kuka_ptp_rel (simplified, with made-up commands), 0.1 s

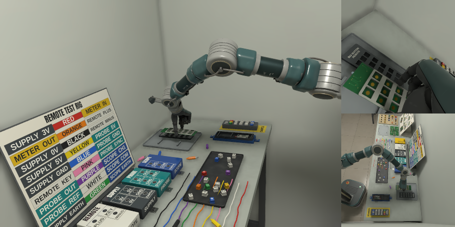R joints 122 49 115 70 0 47 -85, 117 -759 69, 1 -3 -100, -96 -27 0, 33, tips 15 12 124, 15 77 125, 7 44 66, -10 41 59, -21 40 53. Torso joints 631. Base. Camera 1039 26 561, -70 -64 -32, -64 76 -10

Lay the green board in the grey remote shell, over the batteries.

PTP_REL {A1 2.54, A2 -2.07, A3 -2.28, A4 7.04, A5 0.24, A6 -4.80, A7 -0.97}
GRIP(18.0)
